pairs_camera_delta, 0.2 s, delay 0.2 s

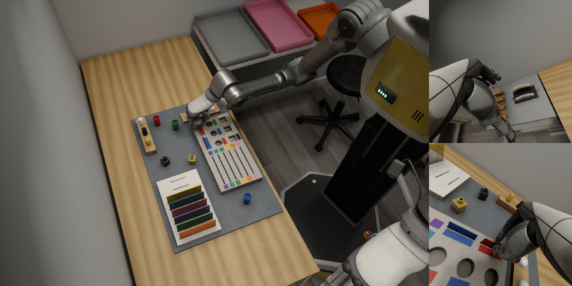R -68 -69 1364, -3 59 81, -96 21 -19, 3, tips 16 36 134, 17 62 135, 7 49 70, -11 46 63. L 232 225 574, 0 57 82, 81 -48 34, 104, tips 9 10 133, 25 -112 135, 7 -113 135, -11 -113 131. Base. Camera 1156, 0 -57 -82

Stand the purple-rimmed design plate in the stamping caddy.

R: position x=-1 y=+7 z=-61 rotation rx=+0.1 ry=-6.2 rz=-7.9 grip=-1 thumb thumb_x=+0 thumb_y=+1 thumb_z=+0 index index_x=+0 index_y=+3 index_z=+0 middle middle_x=+0 middle_y=-3 middle_z=+8 ring ring_x=+0 ring_y=-1 ring_z=+7 | L: position x=+0 y=+0 z=+0 | base forward=+0 left=+0 turn_left=+0.0
